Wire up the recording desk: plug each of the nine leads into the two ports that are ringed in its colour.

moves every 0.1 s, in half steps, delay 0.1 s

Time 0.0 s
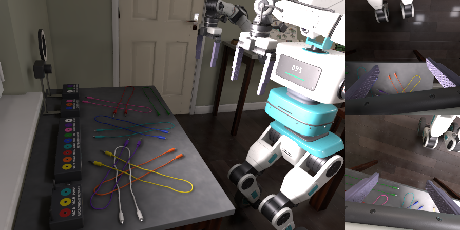C529 R547594565500600500546500411128e589541626 L573583463500600500547500412128e636529425

hold
B501500498
B503500492
B505500484
B507500475
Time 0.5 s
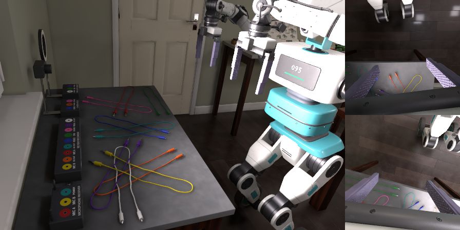C529 R547594567500600500544500410128e590541627 L571583465500600500544500410128e633529425

R501500502 B510500468
B513499461
L498500501 B515499454
L499500503 B517499447
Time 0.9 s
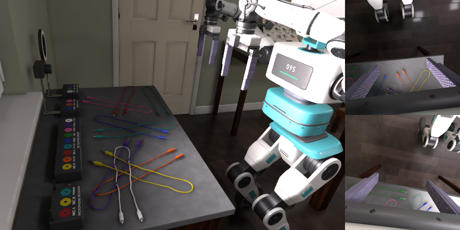C529 R548594579500600500533500406128e599541633 L560583474500600500534500406128e617529428

R501500502 B519499441
B520499436
B522499431
B523499427
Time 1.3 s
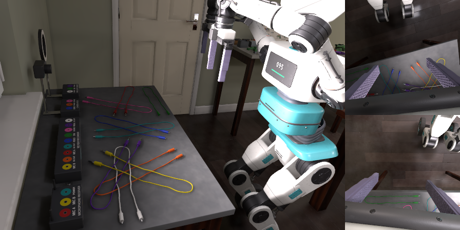C529 R554594598500600500514500401128e614541641 L544582493500600500514500401128e591529436

L498500501 B524498424
B525498422
B525498420
B525498419
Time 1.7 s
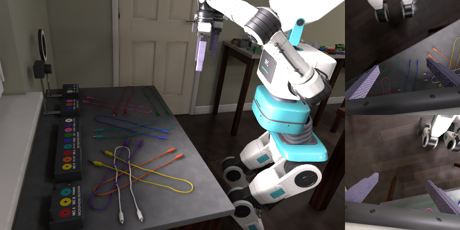C529 R565594619500600500490500400128e634541646 L530583519500600500490500400128e562529453

B526498420
L501500502 B526498421
B525498422
B524498424
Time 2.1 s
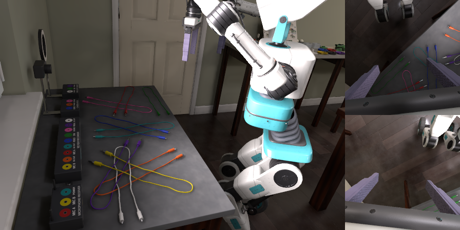C529 R581594637500600500466500406128e654541647 L523583549500600500466500406128e538529477

B523499427
B521499431
L499500498 B520499436
B519499441
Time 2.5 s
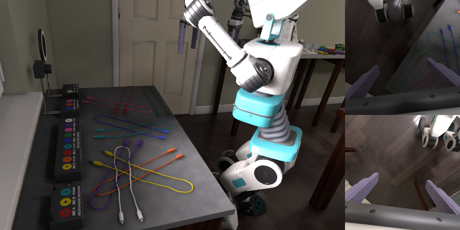C529 R599594649500600500446500416128e673541643 L524583575500600500447500415128e522529502

B517499447
B515499454
B512499461
B510500468
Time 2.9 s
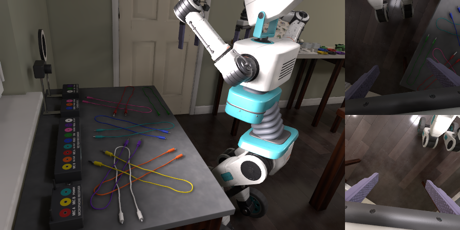C529 R612594655500600500435500424128e684541638 L527583593500600500435500424128e514529521

L499500498 B508500475
R497500499 B506500483
L499500498 B503500491
B501500500
